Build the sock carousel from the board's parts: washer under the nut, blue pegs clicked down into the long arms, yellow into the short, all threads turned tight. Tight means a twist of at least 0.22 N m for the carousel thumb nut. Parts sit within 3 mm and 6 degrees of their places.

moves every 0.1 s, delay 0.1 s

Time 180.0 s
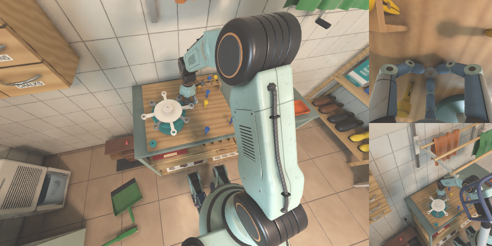C560 R507646370500600501492501400025t500479633i517510632m483510632e532533304

Rt500504500i496498500m504498500
Rt500504500i496498500m504498500
Rt500500499i498499499m502499499
Rt500502497i495497496m505497496
hold
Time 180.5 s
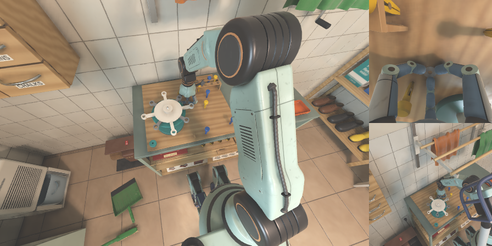C560 R507646370500600501492501400021t500480633i516509633m484509633e532533304

Ri495498497
hold
hold
R500498500
R500494500
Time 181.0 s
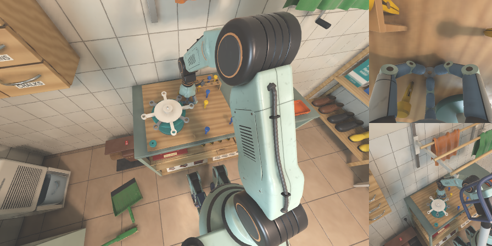C560 R507646370500600501492501400021t500480632i515508632m484509632e532533304

R500490500
R499484500
R499468500
R499451500
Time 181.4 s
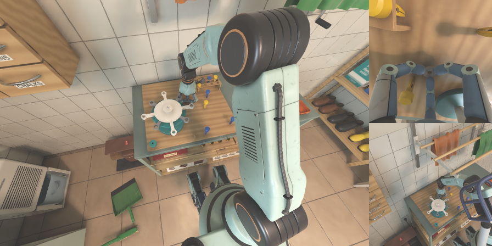C560 R506638370500600502492502400021t500480632i515508632m484509632e534529301

R498444496
R494443490
R484451478
R476462464
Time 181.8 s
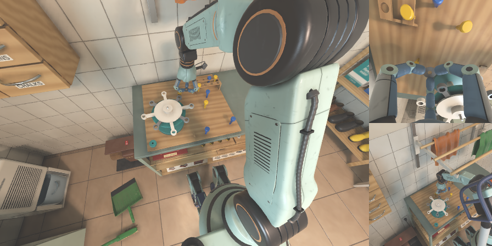C560 R503614364499600502491502400021t500480632i515508632m484509632e536520290

R471476455
R469484451
R469489452
R471492456
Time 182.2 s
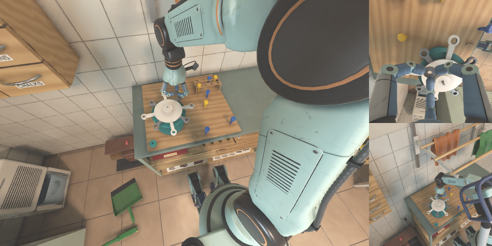C560 R490605344500600502492502400021t500480632i515509632m484509632e537513277

R479498468499500501500
R487503481
R494504492
hold
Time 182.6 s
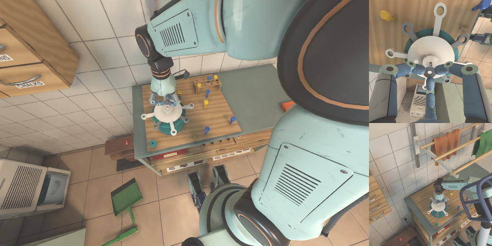C560 R483605334499600502491502400021t500480632i515509632m484509632e538512273

R500501500
hold
R501501500
R501505499
R501510499499500501500
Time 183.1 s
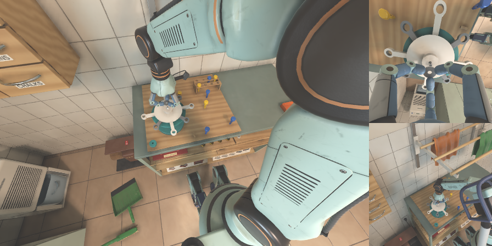C560 R484606334499600501491501400021t500480632i515509632m484509632e538512274

R501513499
R501512499
R500507500
R500502500
